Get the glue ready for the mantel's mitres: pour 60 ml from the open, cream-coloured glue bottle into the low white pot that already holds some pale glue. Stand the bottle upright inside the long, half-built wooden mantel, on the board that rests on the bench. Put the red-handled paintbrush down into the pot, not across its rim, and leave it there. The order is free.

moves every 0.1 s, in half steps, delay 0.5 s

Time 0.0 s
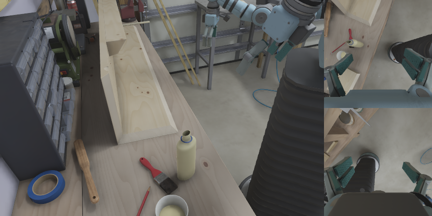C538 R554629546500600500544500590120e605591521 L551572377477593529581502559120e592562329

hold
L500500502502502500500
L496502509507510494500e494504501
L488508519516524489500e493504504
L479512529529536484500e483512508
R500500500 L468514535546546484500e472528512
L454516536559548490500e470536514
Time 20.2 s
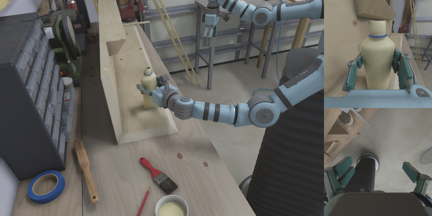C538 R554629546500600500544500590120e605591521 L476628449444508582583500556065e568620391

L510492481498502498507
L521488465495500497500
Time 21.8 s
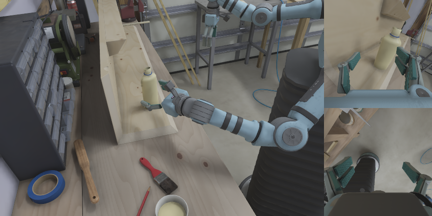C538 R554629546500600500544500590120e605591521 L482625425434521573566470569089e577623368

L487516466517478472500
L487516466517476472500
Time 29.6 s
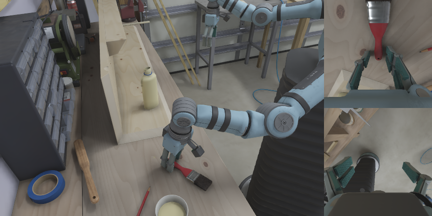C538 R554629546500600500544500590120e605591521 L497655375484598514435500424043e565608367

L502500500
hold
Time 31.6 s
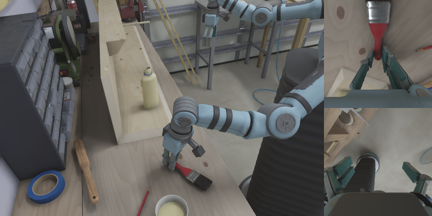C538 R554629546500600500544500590120e605591521 L497652373483597515435500424022e566608365

L474430432519490531500
L468432435519490533500
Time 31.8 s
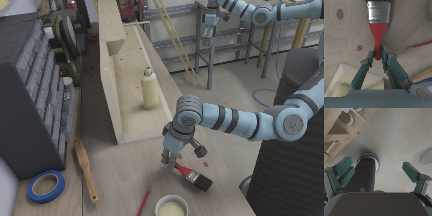C538 R554629546500600500544500590120e605591521 L496648370479596516437499422022e567606360

L466438444519490535500
L463444450521492534500
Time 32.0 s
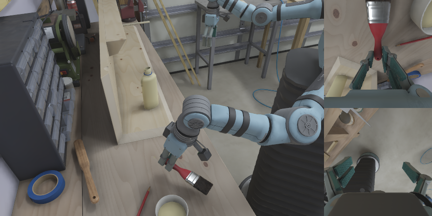C538 R554629546500600500544500590120e605591521 L495641363471594520441499419022e570601353

L464454456521492534500
L463462461519490533500
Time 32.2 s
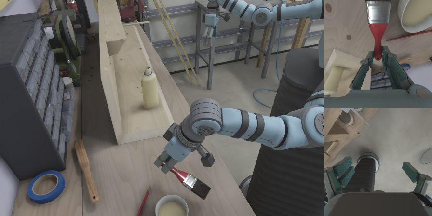C538 R554629546500600500544500590120e605591521 L493633356461589524445498417022e573596346

L469472468516490529500
L472478475514492526500
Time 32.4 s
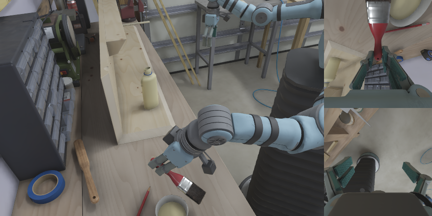C538 R554629546500600500544500590120e605591521 L489624348448580530449499414022e576591341

L480488482510494520500
L488494490507496513500
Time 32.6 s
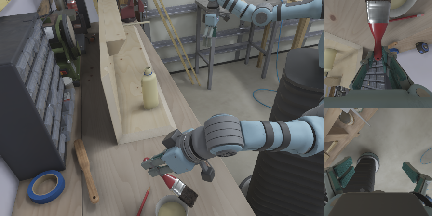C538 R554629546500600500544500590120e605591521 L485619343438570535451500413022e578588339

L495498495
L498498498500498502500
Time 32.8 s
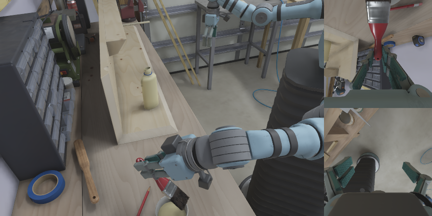C538 R554629546500600500544500590120e605591521 L482615339430561537454500411022e578587338

hold
hold
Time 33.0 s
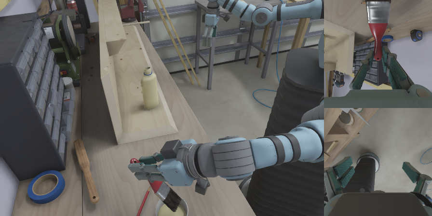C538 R554629546500600500544500590120e605591521 L479613337424552538456501410022e578587338

L504508501
L506518499
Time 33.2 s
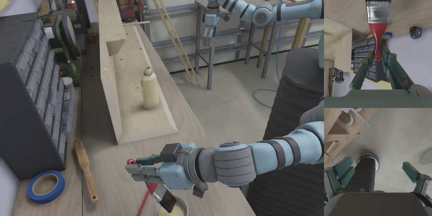C538 R554629546500600500544500590120e605591521 L478613336422549538456501410022e578588339

L507532496
L507544496
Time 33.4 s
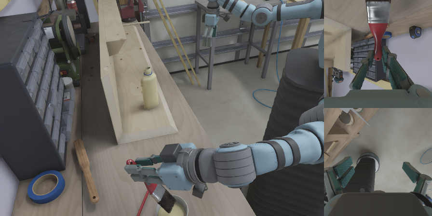C538 R554629546500600500544500590120e605591521 L478612336421548538457501410022e578588339

L509548496
L509548496
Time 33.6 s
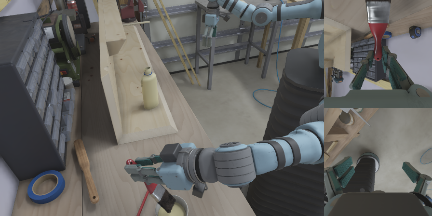C538 R554629546500600500544500590120e605591521 L478613336421548538457501410022e578588339

L510540498
L508532498
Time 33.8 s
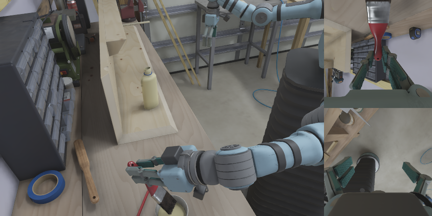C538 R554629546500600500544500590120e605591521 L478614336421548538457501410022e579588338

L506522499
L504514499
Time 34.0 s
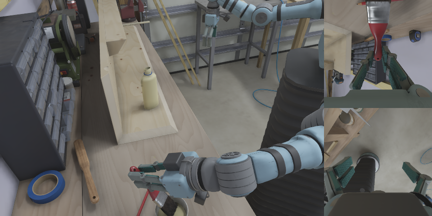C538 R554629546500600500544500590120e605591521 L479620335421548538457501410022e579590339

hold
hold
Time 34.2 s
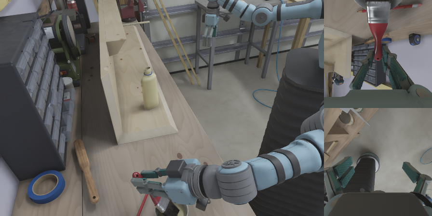C538 R554629546500600500544500590120e605591521 L480625335421548538457501410022e580592339

hold
hold
